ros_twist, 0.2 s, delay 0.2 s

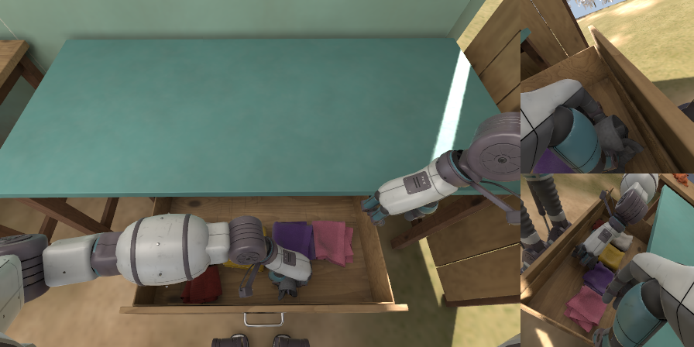R 379 -306 887, 1 -25 -97, 1 97 -25, 43, tips 21 26 153, 30 90 154, 6 90 154. L 271 -80 660, -15 2 -99, 0 100 2, 20, tips 22 -35 153, 30 -73 154, 6 -77 154. Base. Head 0 60. Camera 175 0 1440, 50 0 -87, 0 -100 0

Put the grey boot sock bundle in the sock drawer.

right_twist: {linear: {x: 0.000, y: 0.000, z: 0.000}, angular: {x: 0.00, y: 0.00, z: 0.00}}
right_gripper: {position: 0.043}
right_thumb: {thumb_x: 0.000, thumb_y: 0.000, thumb_z: 0.000}
right_index: {index_x: 0.000, index_y: 0.000, index_z: 0.000}
right_middle: {middle_x: 0.000, middle_y: 0.000, middle_z: 0.000}
left_twist: {linear: {x: -0.004, y: -0.011, z: -0.020}, angular: {x: 0.00, y: -0.08, z: 0.00}}
left_gripper: {position: 0.005}
left_thumb: {thumb_x: 0.000, thumb_y: 0.000, thumb_z: 0.000}
left_index: {index_x: 0.000, index_y: 0.000, index_z: 0.000}
left_middle: {middle_x: 0.000, middle_y: 0.000, middle_z: 0.000}
cmd_vel: {linear: {x: 0.000, y: 0.000}, angular: {z: 0.00}}
head: {pan: 0.00, tilt: 0.00}
